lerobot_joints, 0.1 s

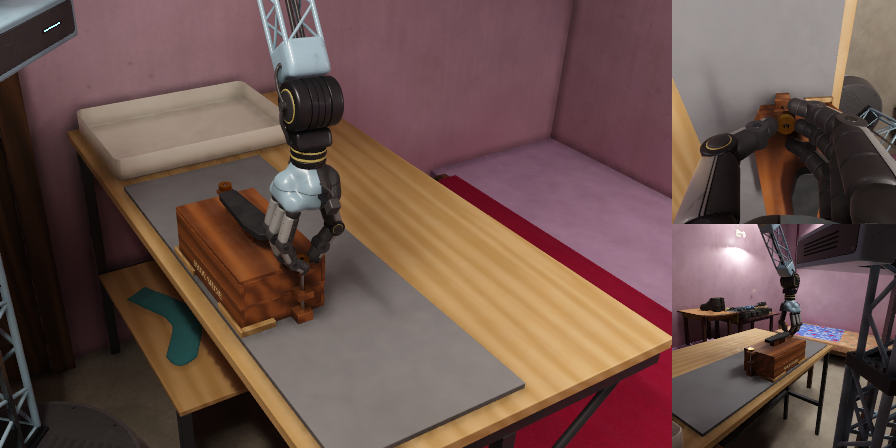R joints -44 70 -40 111 79 38 92, 616 97 151, -4 -3 -100, -79 -60 5, 21, tips 0 -20 175, 30 13 176, 0 24 179, -30 13 176. Torso joints 789. Camera 889 -1025 891, -16 85 -51, 98 20 2
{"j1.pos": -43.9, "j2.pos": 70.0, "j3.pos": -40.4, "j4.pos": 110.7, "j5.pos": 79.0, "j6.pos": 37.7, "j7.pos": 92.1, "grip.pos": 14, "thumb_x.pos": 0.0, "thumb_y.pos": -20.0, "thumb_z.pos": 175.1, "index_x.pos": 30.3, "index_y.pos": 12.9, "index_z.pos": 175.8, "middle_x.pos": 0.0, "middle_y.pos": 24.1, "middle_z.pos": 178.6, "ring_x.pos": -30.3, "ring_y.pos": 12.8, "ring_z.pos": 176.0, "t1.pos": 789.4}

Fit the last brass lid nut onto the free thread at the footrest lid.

{"j1.pos": -44.2, "j2.pos": 70.9, "j3.pos": -41.6, "j4.pos": 110.4, "j5.pos": 80.1, "j6.pos": 40.0, "j7.pos": 109.8, "grip.pos": 4, "thumb_x.pos": 0.0, "thumb_y.pos": -12.5, "thumb_z.pos": 172.4, "index_x.pos": 30.3, "index_y.pos": 13.4, "index_z.pos": 175.9, "middle_x.pos": 0.0, "middle_y.pos": 9.6, "middle_z.pos": 173.8, "ring_x.pos": -30.3, "ring_y.pos": 13.2, "ring_z.pos": 175.9, "t1.pos": 790.0}
